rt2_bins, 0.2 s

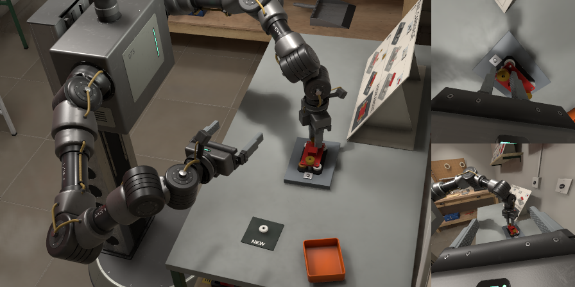R 511 -293 347, 25 97 -7, 96 -24 12, 110. L 622 23 63, 0 0 -100, 57 -82 0, 31. Base. Camera 909 -1240 1268, -32 66 -68, 93 34 -10

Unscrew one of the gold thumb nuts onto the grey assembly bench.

0 128 128 128 128 128 128 0 128 128 128 128 128 44 184 128 128 128
